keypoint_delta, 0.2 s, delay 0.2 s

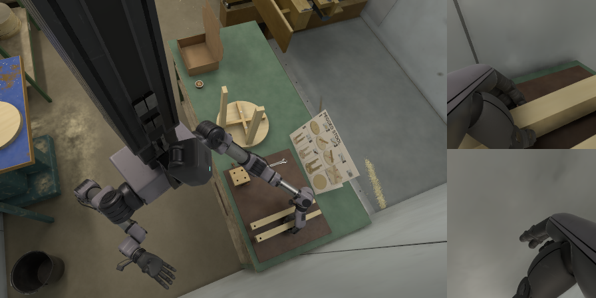R -197 1165 -51, 49 -83 -28, 68 56 -48, 96, tips 15 -12 123, 26 105 124, 5 106 125, -16 106 122, -40 102 103. L 434 1495 190, -47 86 -18, -30 3 95, 26, tips 15 -28 124, 22 -69 125, 5 -68 126, -12 -66 122, -32 -64 109. Base. Camera 2409, 5 92 40, 100 -5 0

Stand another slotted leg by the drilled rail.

R500500500t500500500r500500500 L511411503519508491506507519t504464484i498519494m500514495r500506498l500501500 B500500500
